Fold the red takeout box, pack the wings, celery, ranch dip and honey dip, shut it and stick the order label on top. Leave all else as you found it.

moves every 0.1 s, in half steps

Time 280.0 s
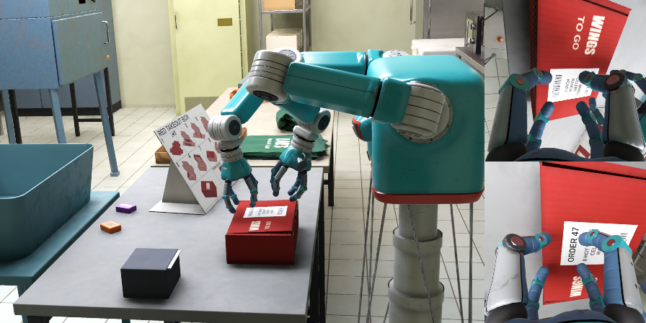C516 R492649671519598500567487427050t500468623i531500623m500532623r457500625e527565719 L520640659463593502436476427049t500532623i531500623m500469623r469500623e511552599

R546498495500508518500r509500498 L488486403506480482500e488486387
R554498493501508523500 L489486404506480482500e498486386
R556500494501508523500 L491486403504480483500e506490384
R536508496500506513500r501500500 L489484401503480485500e516492384
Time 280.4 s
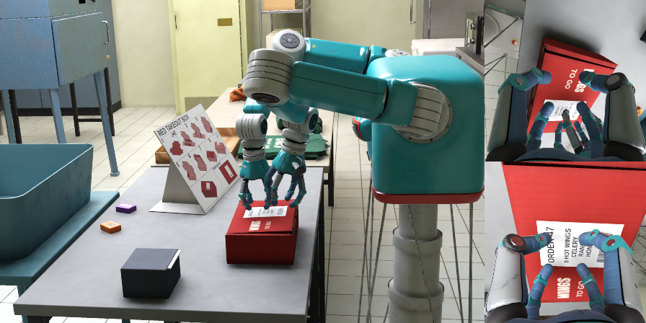C516 R503649669501600500564499423050t500468623i531500623m500532623r467500623e529553721 L517637634478597501448489416050t500532623i532500623m500469623r468500623e511549573

R514520498 L488486403504480483500e528492384
R503526500 L486486404503480482500
R500524500 L489486410501480483500
R502514499 L494490444
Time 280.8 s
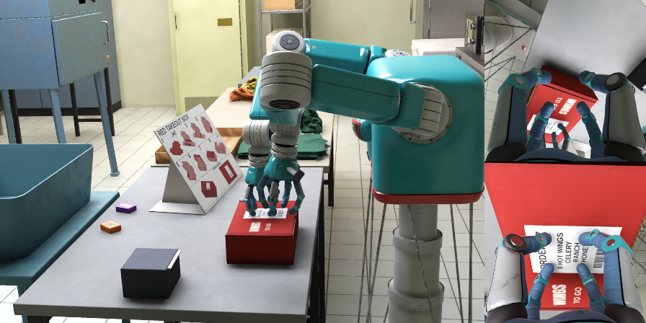C516 R504654669500600500563500422050t500468623i531500623m500532623r469500623e528555720 L515634613490600502460498408050t500532623i532500623m500469623r468500623e518548548

R503504500 L499496483500496497500
R504486502
R508470501
R530472495 L503496500
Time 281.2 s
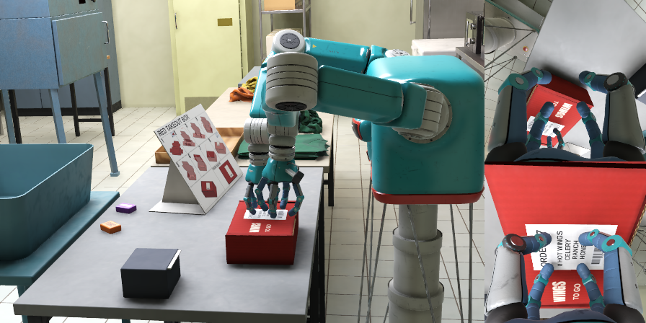C516 R505651669500600500563500422050t500468623i531500623m500532623r468500623e529553721 L514634611492600502462498408050t500532623i532500623m500469623r468500623e520548546

R551488496e506472492
R539506496
R514518498
R503522500
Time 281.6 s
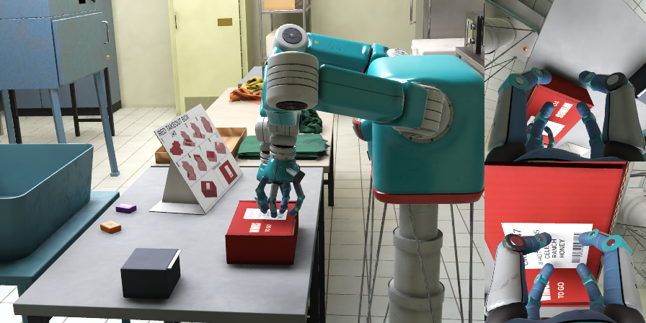C516 R512652668500600500563500422050t500468623i531500623m500532623r468500623e529551719 L515634611492600501462498408050t500532623i532500623m500469623r468500623e519548546

R500520500
hold
R504506502
hold
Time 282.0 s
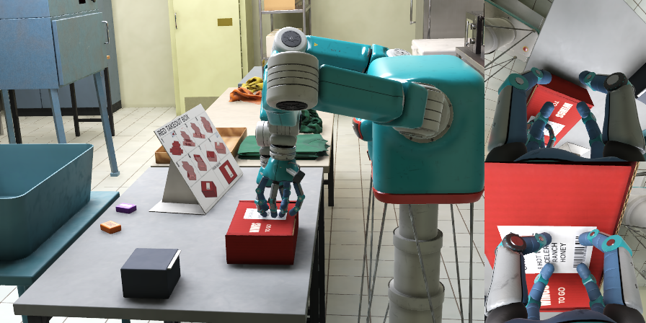C516 R512654668500600500563500422050t500468623i531500623m500532623r469500623e529552719 L515634611492600501462498408050t500532623i532500623m500469623r468500623e519548546

hold
Rt500500501
Rr498500501
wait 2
R503506500500500506500r498500501
R504508499502500514500
